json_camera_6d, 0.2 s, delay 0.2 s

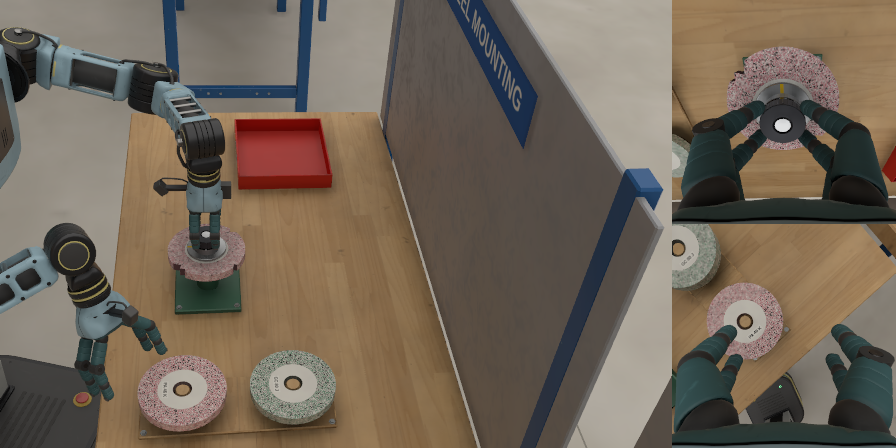R -331 228 1307, 28 86 42, -57 50 -65, 98, tips 19 -57 131, 19 57 131, -19 58 131, -19 -57 131. L -250 19 1583, -7 76 65, -8 -65 76, 35, tips 20 24 130, 19 -27 131, -19 -27 131, -19 24 131. Base. Camera 1199, 8 -76 -65
{"right": {"position": [-0.331, 0.228, 1.307], "rotation": [0.774, 0.052, -0.631, -0.567, 0.501, -0.654], "gripper": 0.098, "thumb": [0.019, -0.057, 0.131], "index": [0.019, 0.057, 0.131], "middle": [-0.019, 0.058, 0.131], "ring": [-0.019, -0.057, 0.131]}, "left": {"position": [-0.250, 0.019, 1.583], "rotation": [-0.994, -0.002, -0.108, -0.080, -0.650, 0.756], "gripper": 0.035, "thumb": [0.020, 0.024, 0.130], "index": [0.019, -0.027, 0.131], "middle": [-0.019, -0.027, 0.131], "ring": [-0.019, 0.024, 0.131]}, "base": [0.000, 0.000, 0.000]}

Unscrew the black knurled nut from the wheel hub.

{"right": {"position": [-0.332, 0.228, 1.307], "rotation": [0.774, 0.052, -0.631, -0.567, 0.501, -0.654], "gripper": 0.098, "thumb": [0.019, -0.057, 0.131], "index": [0.019, 0.058, 0.131], "middle": [-0.019, 0.058, 0.131], "ring": [-0.019, -0.057, 0.131]}, "left": {"position": [-0.251, 0.018, 1.583], "rotation": [-0.676, -0.515, 0.528, 0.733, -0.396, 0.553], "gripper": 0.046, "thumb": [0.018, 0.031, 0.130], "index": [0.019, -0.031, 0.131], "middle": [-0.019, -0.031, 0.131], "ring": [-0.019, 0.031, 0.131]}, "base": [0.000, 0.000, 0.000]}
